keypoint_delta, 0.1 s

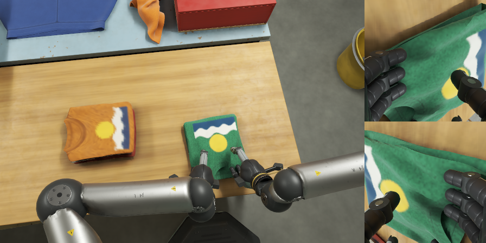R 198 866 131, -23 82 52, 31 57 -76, 52, tips 0 -39 145, 23 29 146, 0 31 147, -23 29 147. L 76 865 119, 9 82 57, 14 -57 81, 52, tips 0 39 145, 23 -29 146, 0 -31 147, -23 -29 147. Base. Camera 913, 1 95 30, 100 -1 0

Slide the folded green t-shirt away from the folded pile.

R499491501500500502504504494t500500500i500500501m500500500r500500500 L500491501500500502499504494t500499500i500500500m500500500r500500500 B500500500
